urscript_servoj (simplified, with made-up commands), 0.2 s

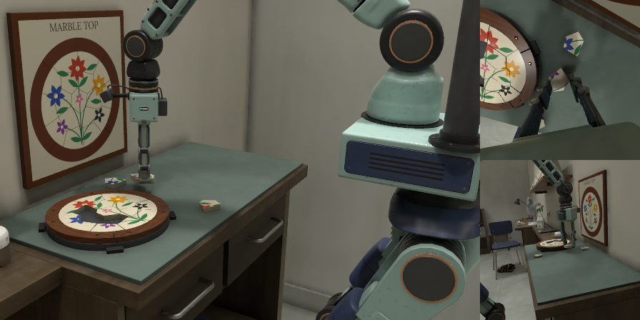R joints -7 50 1 91 -1 38 -29, 574 67 68, 2 0 -100, 60 -80 1, 42. Torso joints 368. Base. Camera -116 1009 468, 41 -86 -31, -90 -44 4
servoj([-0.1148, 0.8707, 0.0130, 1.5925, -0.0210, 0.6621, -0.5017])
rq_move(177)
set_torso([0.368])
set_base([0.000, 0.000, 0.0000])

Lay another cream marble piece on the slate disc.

servoj([-0.1289, 0.8607, -0.0066, 1.5917, 0.0035, 0.6747, -0.5193])
rq_move(188)
